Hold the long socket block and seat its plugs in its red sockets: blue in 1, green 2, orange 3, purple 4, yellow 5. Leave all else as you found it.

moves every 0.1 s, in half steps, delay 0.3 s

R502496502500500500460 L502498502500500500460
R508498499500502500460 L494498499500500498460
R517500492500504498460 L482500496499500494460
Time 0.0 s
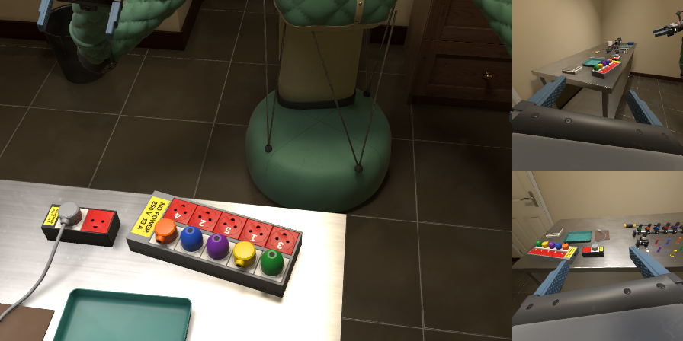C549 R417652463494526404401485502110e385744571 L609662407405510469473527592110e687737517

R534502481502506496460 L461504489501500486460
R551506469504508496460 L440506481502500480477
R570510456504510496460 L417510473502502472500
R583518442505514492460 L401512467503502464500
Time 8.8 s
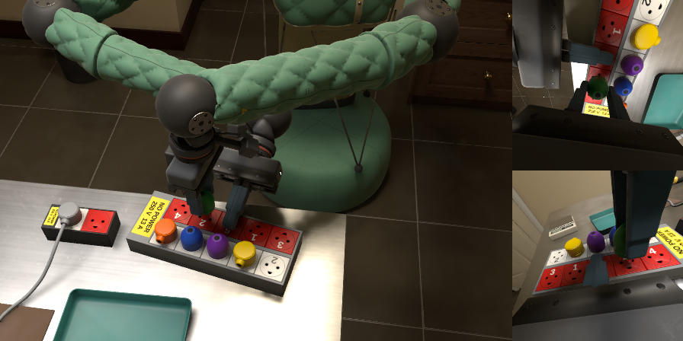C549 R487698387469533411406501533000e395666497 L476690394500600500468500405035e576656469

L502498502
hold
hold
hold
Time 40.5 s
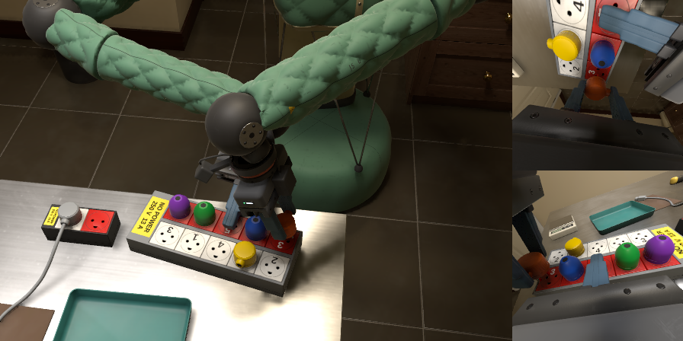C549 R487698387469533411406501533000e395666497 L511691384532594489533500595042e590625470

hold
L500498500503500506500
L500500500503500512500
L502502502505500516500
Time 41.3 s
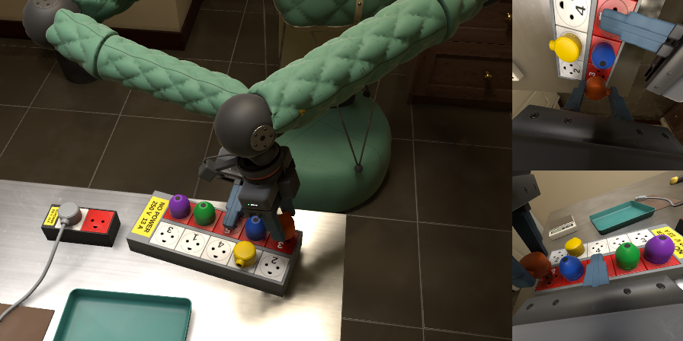C549 R487698387469533411406501533000e395666497 L510691383524597492533500594042e593626470

L502502502
L502506500
L502508500
L500512502
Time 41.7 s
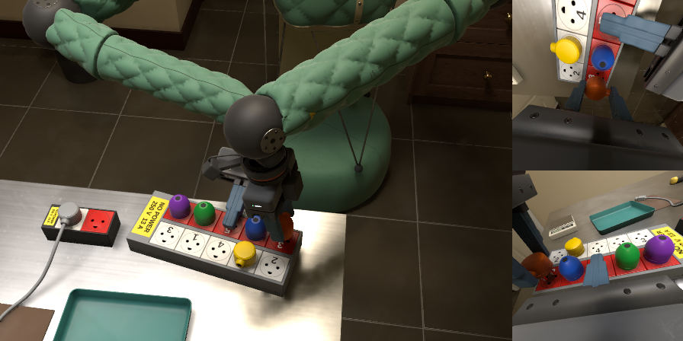C549 R487698387469533411406501533000e395666497 L510692383519598493533500595042e596627469

L500516502
L500524500
L502532500
L502534500
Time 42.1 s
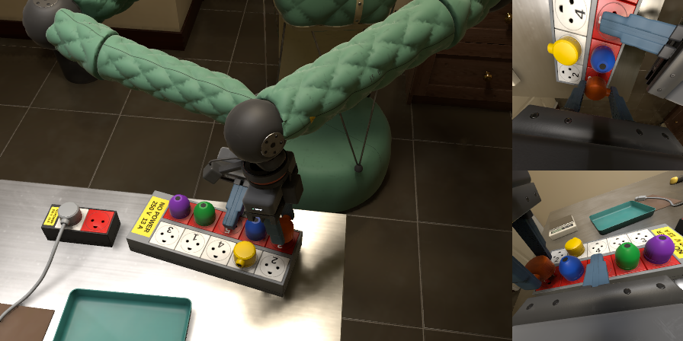C549 R487698387469533411406501533000e395666497 L510694383519598493533500595042e596629469

L502536500
L502534500
hold
hold
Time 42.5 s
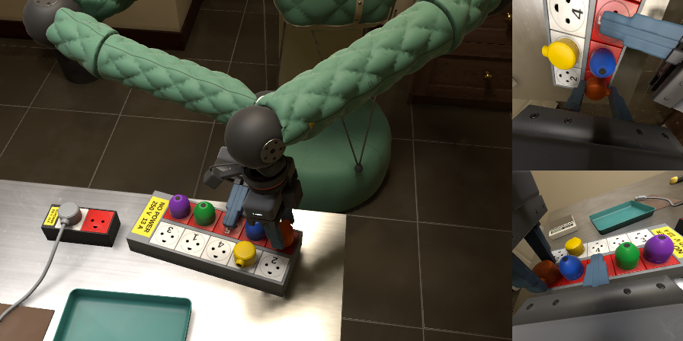C549 R487698388469533411406501533000e395667497 L510698383519598493533500595042e596631468

L500510500
L500496500e492502503
L500492502e490500501
Le492504501
hold
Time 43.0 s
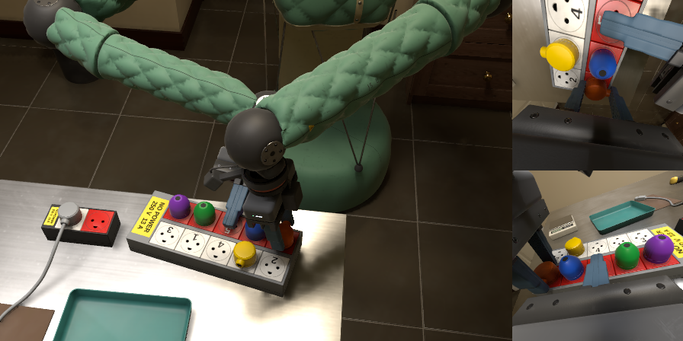C549 R487698388469533411406501533000e395667497 L510698383519598493533500595042e596632468

hold
L500492500500500502510
L500492500500500502508
hold
hold
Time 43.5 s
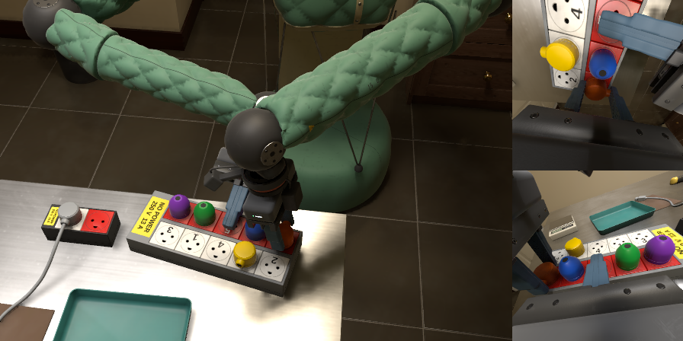C549 R487698387469533411406501533000e395666497 L510698383519598493533500595042e596630468

L502496502
L502486502
L502474502
L502462502
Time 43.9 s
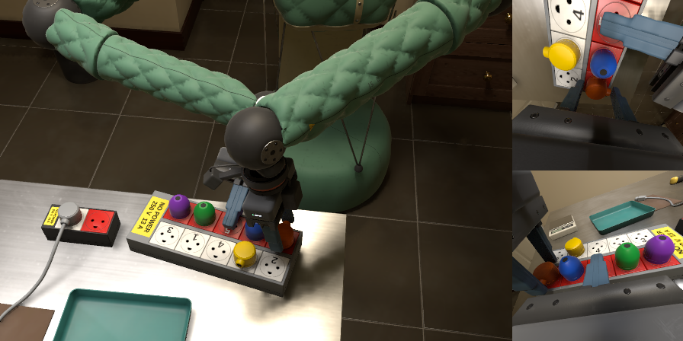C549 R487698387469533411406501533000e395666497 L510697383518598493533500595050e596630468

L500456500
L489464493502500504500
L475478484503500510500
L453490470505500516500e428534506
